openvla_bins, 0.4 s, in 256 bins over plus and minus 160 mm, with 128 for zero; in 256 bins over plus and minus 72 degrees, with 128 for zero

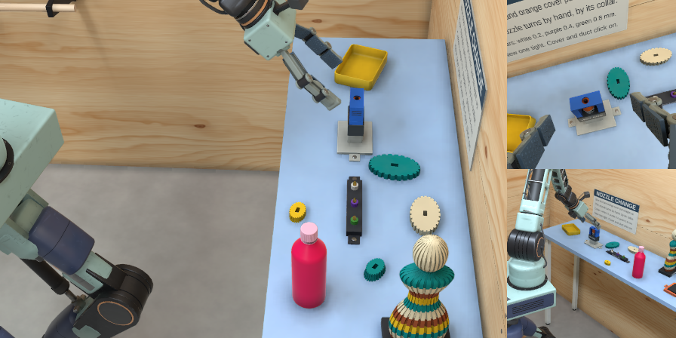R 137 -155 1393, 71 55 43, -10 69 -72, 107. Base. Camera 1723, -5 -72 -69

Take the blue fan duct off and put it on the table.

154 146 151 128 128 128 149 128 128 128
